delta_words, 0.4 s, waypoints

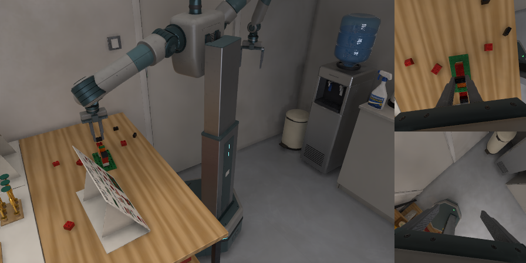R 362 704 1976, 0 100 0, 96 0 -26, 128. L -537 885 1351, 0 100 0, 88 0 47, 30. Base. Camera 1030, 0 53 85, 100 0 0

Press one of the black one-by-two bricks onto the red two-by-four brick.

R right 0 L right 1 down 1 away 2 close 30 B500500500
